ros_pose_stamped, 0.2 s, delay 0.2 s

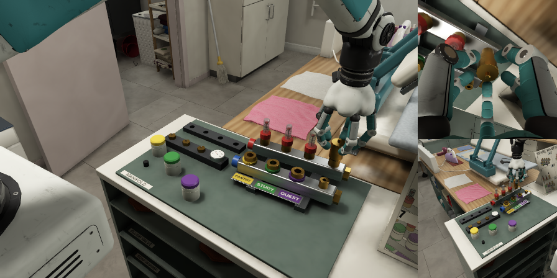R 688 -250 124, 0 0 -100, -42 -91 0, 44, tips 0 -30 147, 29 -9 146, 17 24 147, -18 24 147, -28 -9 146. Base. Camera 40 -318 538, 69 46 -56, 53 -85 -3
pose: {position: {x: 0.6881, y: -0.2496, z: 0.1237}, orientation: {x: -0.977, y: 0.215, z: 0.000, w: 0.001}}
gripper: {position: 0.0440}
thumb: {thumb_x: 0.0000, thumb_y: -0.0298, thumb_z: 0.1467}
index: {index_x: 0.0286, index_y: -0.0091, index_z: 0.1465}
middle: {middle_x: 0.0175, middle_y: 0.0244, middle_z: 0.1467}
ring: {ring_x: -0.0179, ring_y: 0.0242, ring_z: 0.1467}
little: {little_x: -0.0279, little_y: -0.0095, little_z: 0.1465}
base: {forward: 0.0000, left: 0.0000, turn_left: 0.000}

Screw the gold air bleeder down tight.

pose: {position: {x: 0.6879, y: -0.2501, z: 0.1235}, orientation: {x: -0.979, y: -0.205, z: 0.002, w: 0.000}}
gripper: {position: 0.0435}
thumb: {thumb_x: 0.0000, thumb_y: -0.0291, thumb_z: 0.1460}
index: {index_x: 0.0280, index_y: -0.0093, index_z: 0.1464}
middle: {middle_x: 0.0172, middle_y: 0.0241, middle_z: 0.1466}
ring: {ring_x: -0.0177, ring_y: 0.0245, ring_z: 0.1462}
little: {little_x: -0.0276, little_y: -0.0095, little_z: 0.1458}
base: {forward: -0.0001, left: 0.0001, turn_left: 0.000}
